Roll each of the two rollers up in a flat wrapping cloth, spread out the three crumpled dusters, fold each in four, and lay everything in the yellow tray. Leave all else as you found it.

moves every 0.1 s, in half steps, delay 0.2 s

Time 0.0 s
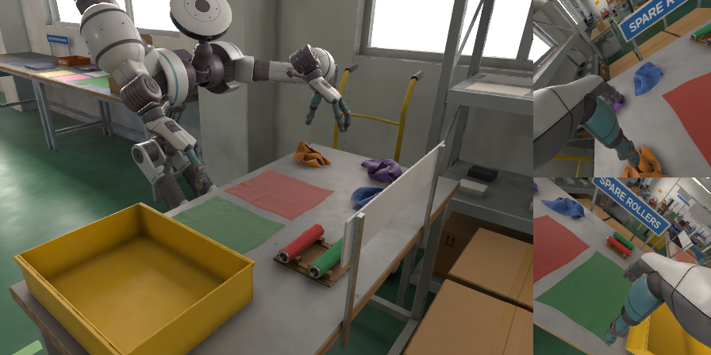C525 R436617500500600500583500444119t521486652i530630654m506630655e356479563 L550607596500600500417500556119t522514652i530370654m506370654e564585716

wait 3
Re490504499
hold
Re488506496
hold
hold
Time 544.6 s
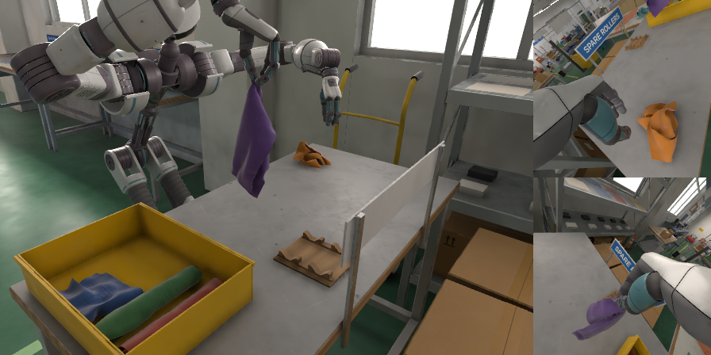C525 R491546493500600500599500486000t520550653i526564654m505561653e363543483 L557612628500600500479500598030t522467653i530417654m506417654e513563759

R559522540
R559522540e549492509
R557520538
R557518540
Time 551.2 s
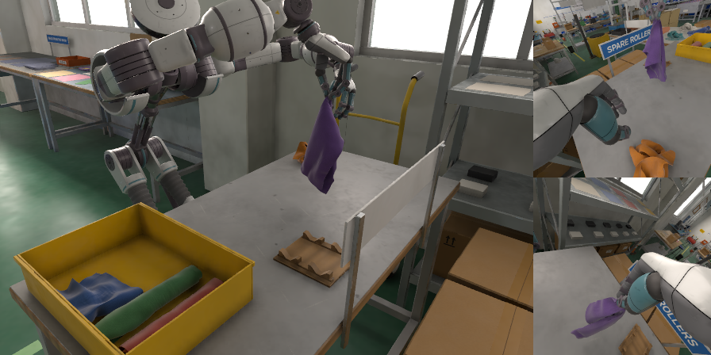C525 R542563532500600500599500485000t520550653i526564654m505561653e412541497 L559599609468593481451501587028t522466653i530418654m506417654e521558748

L498490453483480518500
L498492453481480520500
L500494454481480520500
L500494454483478520500
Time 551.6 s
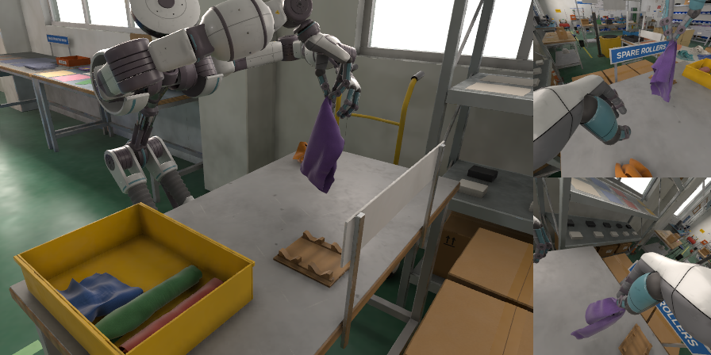C525 R542563532500600500599500485000t520550653i526564654m505561653e412541497 L560596601459586468440501580028t522466653i530417654m506417654e523556744

L498494453483478518500
L498494459484482516500
L497496465486486514500e506496489
L499498476490488511500
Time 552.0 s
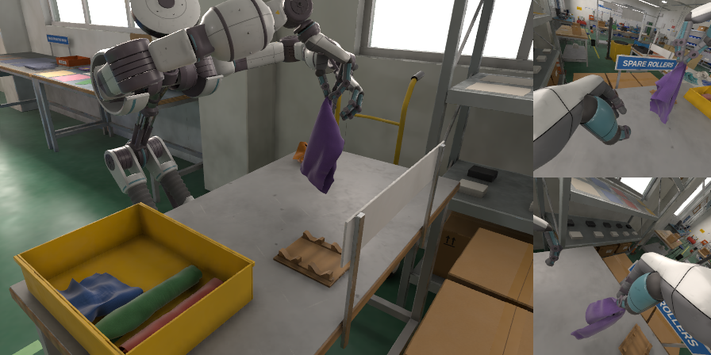C525 R542563532500600500599500485000t520550653i526564654m505561653e412541497 L560594589454573450427501569028t522466653i530417654m506417654e525557742

L500498484493492507500
L499498492
hold
hold
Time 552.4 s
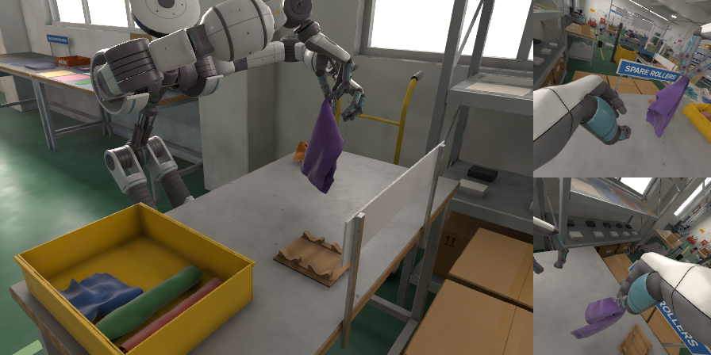C525 R542563532500600500599500485000t520550653i526564654m505561653e412541497 L559593583452565441422500563028t522466653i530417654m506417654e526556740

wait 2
R500500500500494500500
R498498500500490500500
R496496501500484500500
R496494501502480500500
